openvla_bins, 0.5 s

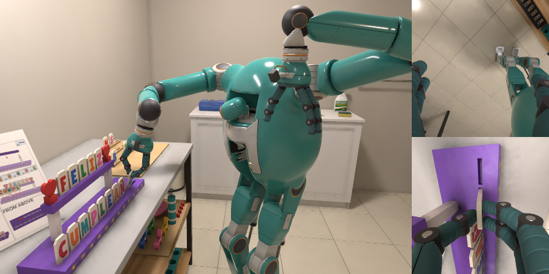R -257 122 1018, -32 89 31, 94 35 -3, 2, tips 0 -10 145, 12 9 146, -12 8 146. L 210 -39 733, 0 96 27, -56 -23 79, 126, tips 0 75 145, 12 -74 147, -12 -74 147. Base. Camera 488, 0 -96 -27

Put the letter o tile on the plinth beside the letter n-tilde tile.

117 131 131 128 128 128 0 128 128 128 128 128 128 128 128 128 128 128 128 128 128 128 255 128 128 128 128 128 128 128 128 128 128 128 128
